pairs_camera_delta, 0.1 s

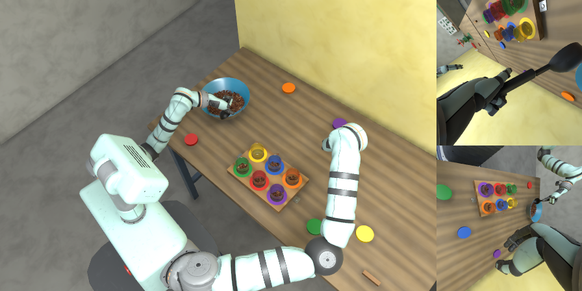R 373 14 1088, 69 17 70, -68 -17 71, 26, tips 13 20 104, 17 59 105, 4 59 105. L 54 -191 1369, 62 -54 56, -75 -61 24, 0, tips 55 -80 66, 19 -34 51, 4 -35 46. Base. Camera 1292, -13 -54 -83

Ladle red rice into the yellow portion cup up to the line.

R: position x=+0 y=+0 z=+0 rotation rx=-0.1 ry=+0.0 rz=+0.0 grip=-1 thumb thumb_x=+0 thumb_y=+0 thumb_z=+0 middle middle_x=+0 middle_y=+0 middle_z=+0 | L: position x=-24 y=-58 z=+41 rotation rx=-4.4 ry=-1.7 rz=-6.6 thumb thumb_x=-1 thumb_y=+0 thumb_z=+1 index index_x=+1 index_y=-2 index_z=-3 middle middle_x=+0 middle_y=-4 middle_z=-2 | base forward=+0 left=+0 turn_left=+0.0
